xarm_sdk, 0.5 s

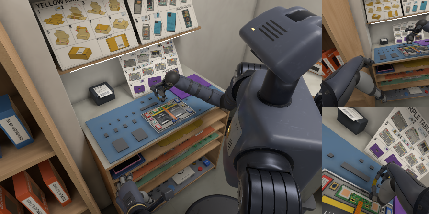R 475 -455 43, 1 0 -100, 73 -69 1, 12, tips 18 28 107, 18 65 108, 7 45 63, -10 43 56, -22 42 51. L 391 145 145, -4 -56 -83, -84 46 -27, 96, tips 15 12 123, 21 -106 124, 4 -106 125, -13 -107 122, -28 -104 102. Camera 219 467 817, 20 -73 -66, -97 -23 -4
right.set_servo_cartesian([475.0, -454.8, 43.2, 179.7, -0.1, 46.6])
right.set_gripper_position(105)
right.move_thumb(18.1, 28.0, 106.9)
right.move_index(17.7, 64.5, 107.9)
right.move_middle(6.7, 45.1, 62.6)
right.move_ring(-10.1, 43.3, 55.9)
right.move_little(-21.8, 41.6, 51.2)
left.set_servo_cartesian([391.1, 144.6, 144.8, -161.7, -29.1, -127.9])
left.set_gripper_position(850)
left.move_thumb(15.0, 12.0, 123.1)
left.move_index(21.1, -105.7, 124.2)
left.move_middle(4.0, -106.2, 125.3)
left.move_ring(-12.6, -106.9, 121.5)
left.move_little(-28.2, -104.4, 102.2)

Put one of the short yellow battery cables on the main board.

right.set_servo_cartesian([449.7, -388.7, 33.5, 180.2, -0.1, 45.2])
right.set_gripper_position(0)
right.move_thumb(18.3, 32.0, 104.9)
right.move_index(17.7, 60.2, 106.4)
right.move_middle(6.7, 44.6, 62.8)
right.move_ring(-10.2, 43.7, 55.5)
right.move_little(-21.4, 41.6, 51.3)
left.set_servo_cartesian([391.1, 144.8, 144.8, -161.7, -29.1, -127.8])
